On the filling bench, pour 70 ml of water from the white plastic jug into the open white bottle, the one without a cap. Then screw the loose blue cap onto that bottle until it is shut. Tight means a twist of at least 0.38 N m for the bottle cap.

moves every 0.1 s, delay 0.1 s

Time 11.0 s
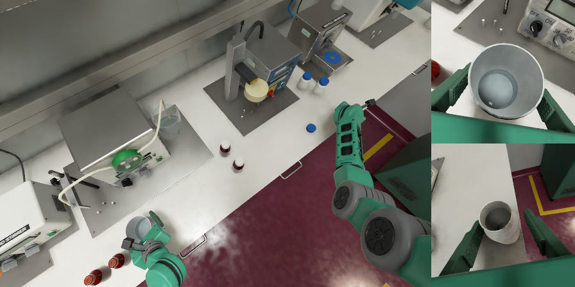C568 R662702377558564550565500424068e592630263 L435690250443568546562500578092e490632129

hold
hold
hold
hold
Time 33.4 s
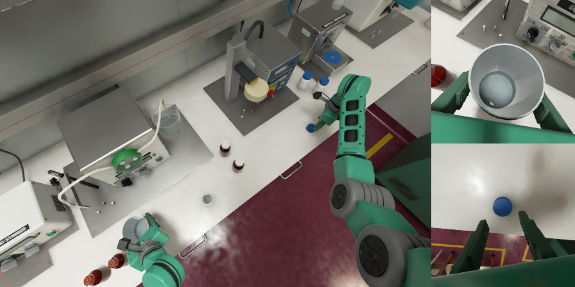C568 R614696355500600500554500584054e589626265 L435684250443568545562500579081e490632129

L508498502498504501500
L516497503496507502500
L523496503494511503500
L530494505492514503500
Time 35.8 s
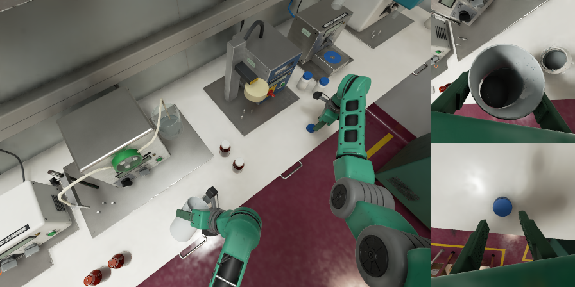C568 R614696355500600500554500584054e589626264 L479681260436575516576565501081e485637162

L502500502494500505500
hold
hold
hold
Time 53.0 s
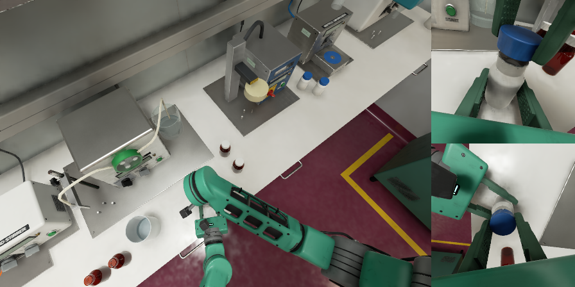C568 R494687273500600500414500551040e578632230 L493701279484529594599500517046e477636141

R500506500
R500506500
R500507500
R500506500
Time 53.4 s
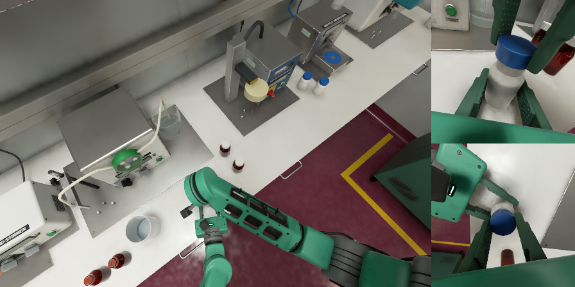C568 R494689273500600500414500551040e578632230 L493701279484529594599500517046e477636141

R500504500
R500502500
hold
hold
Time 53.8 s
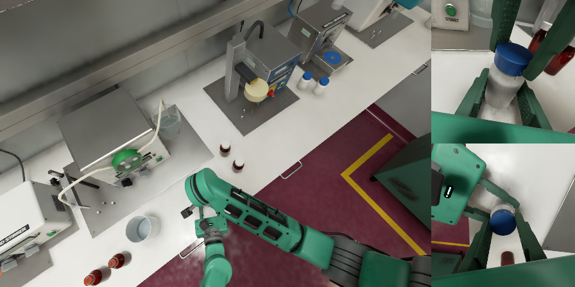C568 R494691273500600500414500551040e579633230 L493701279484529594599500517046e477636141

hold
R500501500500503500500
R500502500500510500500
R500502500500521500500
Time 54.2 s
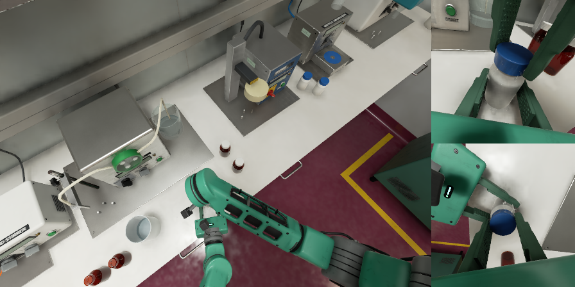C568 R494691273500600500414500552040e579633230 L493701279484529594599500517046e477636141

R500502500500535500500
R500502500500545500500
R500502500500550500500
R500502500500551500500
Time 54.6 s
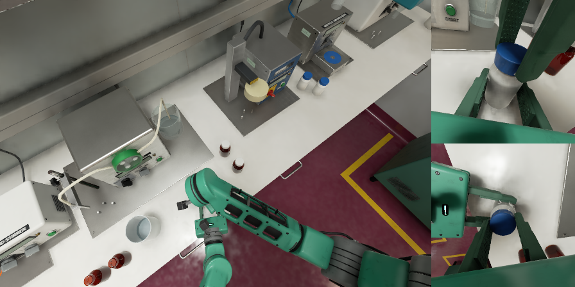C568 R494691273500600500441500581040e579633230 L493701279484530594599500517046e477636141

R500502500500553500500
R500501501500553500500
R500502501500553500500
R500502501500552500500
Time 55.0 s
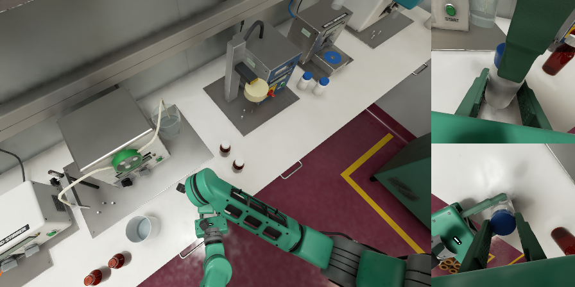C568 R494691273500600500506500600040e579634230 L493701279484530594599500517046e477636141

R500502501500553500500
R500501501500553500500
R500502501500553500500
R500502501500553500500
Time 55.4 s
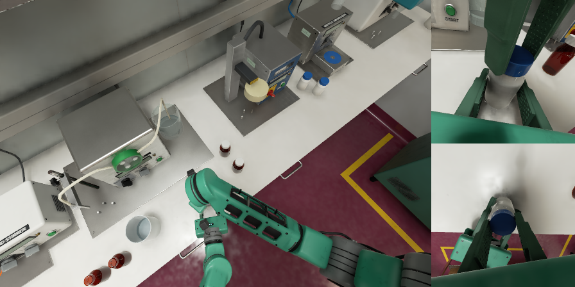C568 R494691273500600500568500573040e578635230 L493701279484530594599500517046e477636141

R500502501500553500500
R500502501500553500500
R500502501500553500500
R500502501500553500500
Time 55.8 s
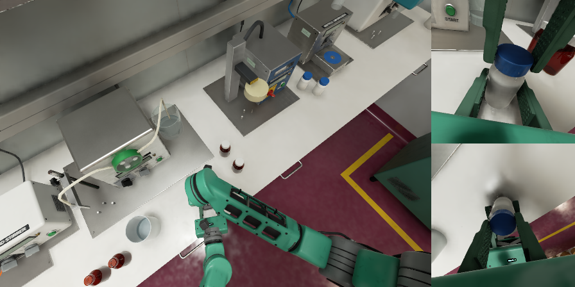C568 R494692272500600500599500513040e578635230 L493701279484530594599500517046e477636141

R500502501500553500500
R501503501500552500500
R501502501500552500500
R501503501500553500500
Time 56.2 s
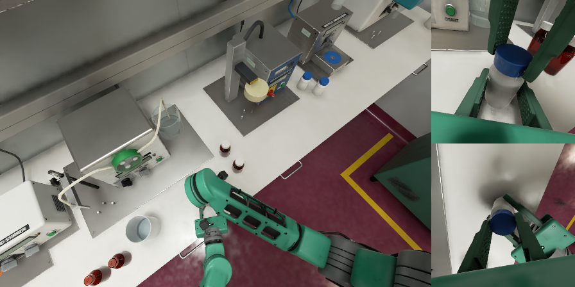C568 R494692272500600500585500447040e578636230 L493701279484530594599500517046e477636141

R501503501500553500500
R501503501500552500500
R501502501501551500500
R501502501500549500500
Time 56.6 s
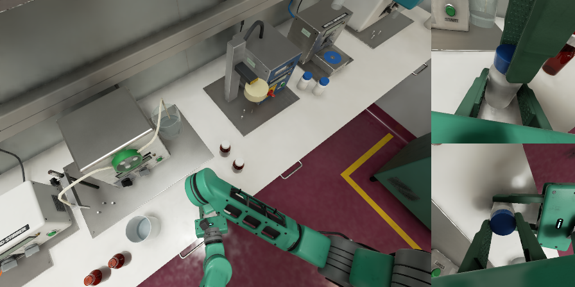C568 R494692273500600499531500405040e578636230 L493701279484530594599500517046e477636141

R501503500500544500500
R501503500500536500500
R501503500501528500500
R501503500500520500500
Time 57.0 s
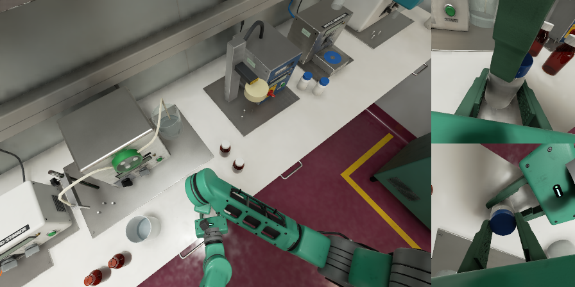C568 R494692273500600500480500402040e578637230 L493701279484529594599500517046e477636141

R501502500500514500500 L500500499500499500500
R501502500500509500500
hold
hold
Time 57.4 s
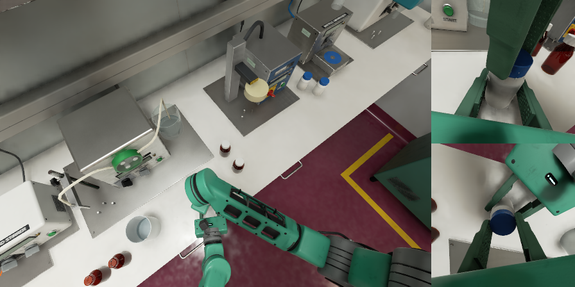C568 R494692273500600500458500409040e578637230 L493701279486529595599500515046e478636140

hold
R500500500500500500500
hold
hold
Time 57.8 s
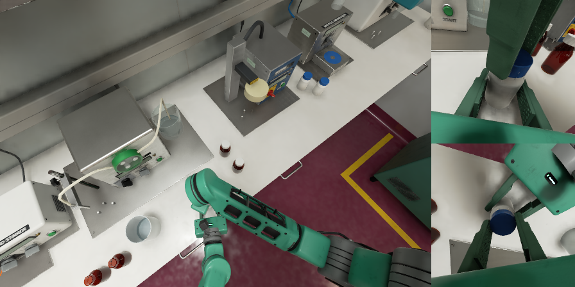C568 R494692273500600500457500409040e578637230 L493701279486529595599500515046e478636140

R500500500
R500500500500501500522 L499500500500499500530
hold
hold
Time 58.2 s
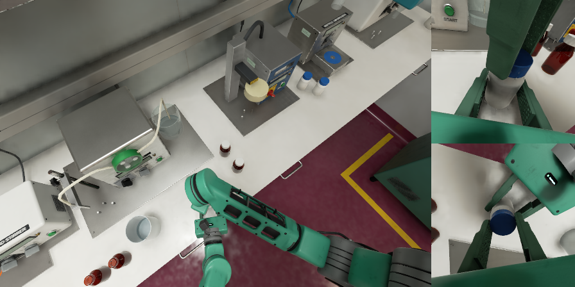C568 R494692273500600500458500409040e578637230 L493701279485529594599500516046e477636140

hold
hold
hold
hold
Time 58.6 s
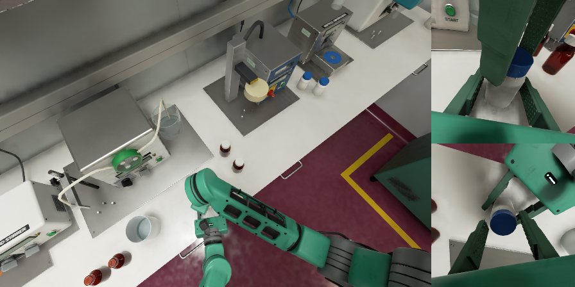C568 R494692273500600500458500409060e578637230 L493701279484529594599500516065e477636141

hold
R500499500500501500500 L501499498
R500496500500502500500 L501498493
R501491500501501500514 L502495484
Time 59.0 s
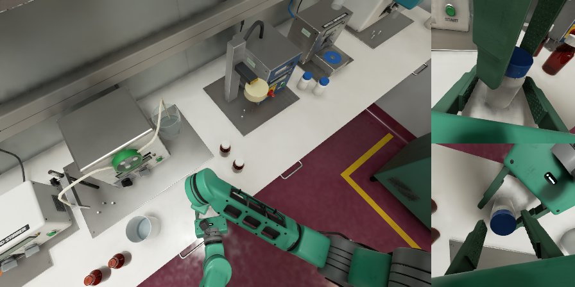C568 R494692273500600500457500410062e578637230 L493701279484529594599500517076e477636141

R503486501502497501500 L504492472
R506483502503491502500 L504488462
R510483503504484503500 L500486457498499500500
R513487504506477503500 L491483459496497499500
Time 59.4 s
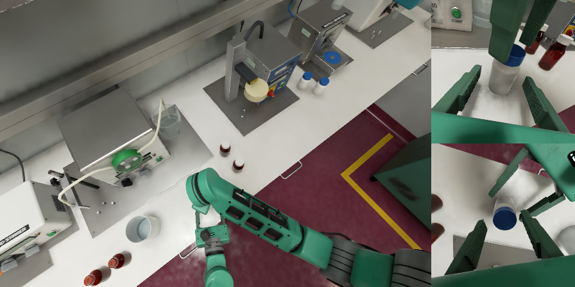C568 R495687273498600502461501408063e580636229 L494698269484530594599500517076e473633133

R515492505507473503500 L478480465492495498500
R515495505509471503500 L465477472489492497500
R514497504510470503500 L457474478485491496500
R514497503511469503500 L457470484484489496500
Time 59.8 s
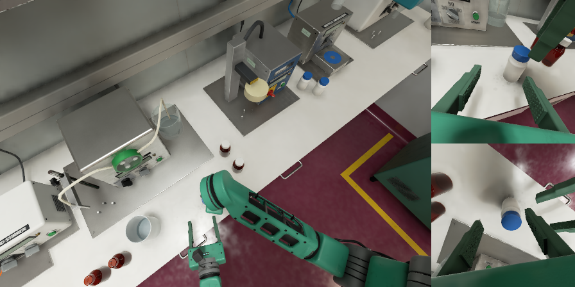C568 R500683275492599509493509401076e588636225 L487691255480539590597500522076e466626120

R513497503511470502500 L462465490483489495500
R511498503512470501500 L471463497484489495500
R509498502512470501500 L483462505485490495500
R508499501513471500500 L493467509488492496500
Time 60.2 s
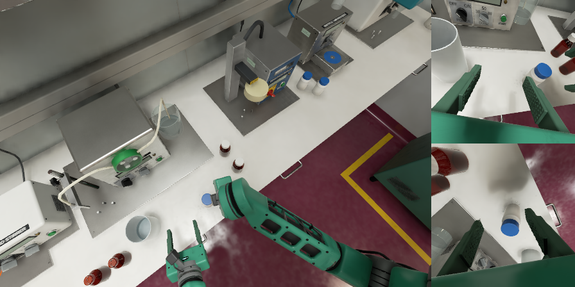C568 R505682276484597517527521406076e598633219 L474680250472556578594499534076e476620111

R507500500514472499500 L500476510491494497500
R505501499515472499500 L501485507494496498500
R504501498515472498500 L501493504
R503501497515472497500
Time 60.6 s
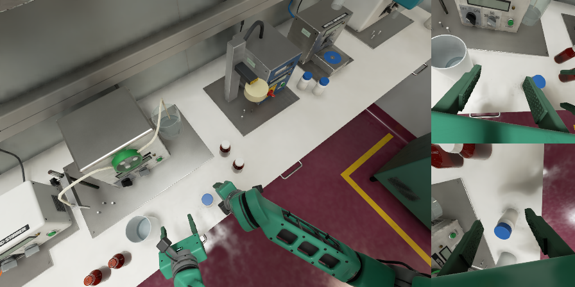C568 R508682276475593528564537433076e607630215 L471668253469569565590500543076e478624118

R502503496516472497500
R500503496517473496500
R500504495518473495500
R498503495518474495500
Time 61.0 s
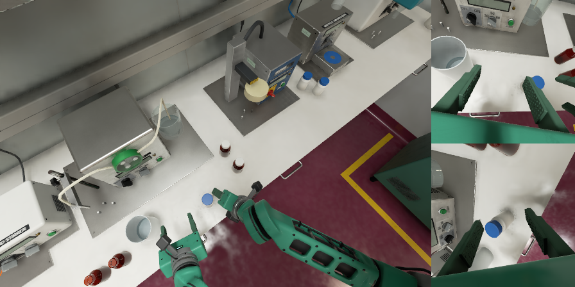C568 R509683275467587536584544470076e616626213 L471667254468570564590500544076e478625119

R497504494518475495500
R495505493519475494500
R494506492519476493500
R492507491520476492500
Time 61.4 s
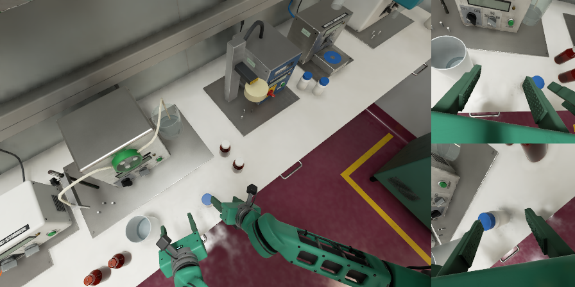C568 R508684272460580544591540511076e623623216 L471668254468570564590500544076e478625119

R492508491520477492500
R491509490521478492500
R489508490521479491500
R488510492519481492500
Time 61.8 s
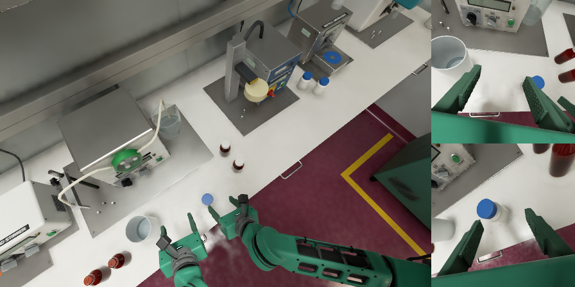C568 R505687269453572551585522548076e626622222 L471667254468570564590500544076e478625119

R487511496515485493500
R488512500510490495500
R490509503506494497500
R494506504
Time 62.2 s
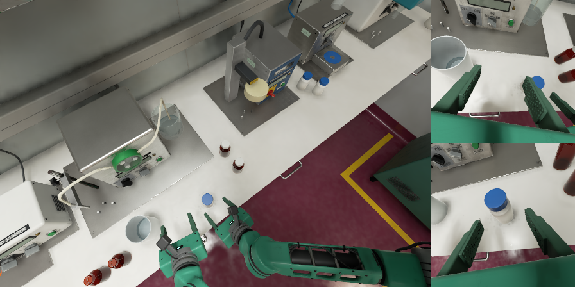C568 R501691267448566555575503566076e624624228 L471667254468570564590500544076e478625119

R498504503
R499501501
hold
hold
